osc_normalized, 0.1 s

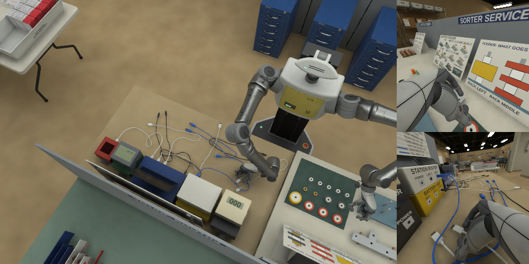R 585 -130 6, 63 -13 -77, -19 -98 0, 15, tips 16 29 122, 18 73 123, 7 48 76, -11 44 68. L 559 459 223, 46 -27 -85, -50 -87 0, 12, tips 16 -31 122, 18 -71 123, 7 -47 80, -11 -43 71. Base. Camera 1136 -30 1838, -36 -24 -90, -46 89 -5

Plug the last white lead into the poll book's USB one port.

[0.000, 0.000, 0.000, 0.000, 0.000, 0.000, 0.72, 0.000, 0.000, 0.000, 0.000, 0.000, 0.000, 0.000, 0.000, 0.000, 0.000, 0.000, 0.000, 0.000, 0.000, 0.000, 0.000, 0.000, 0.000, 0.78, 0.000, 0.000, 0.000, 0.000, 0.000, 0.000, 0.000, 0.000, 0.000, 0.000, 0.000, 0.000, 0.000, 0.000, 0.000]
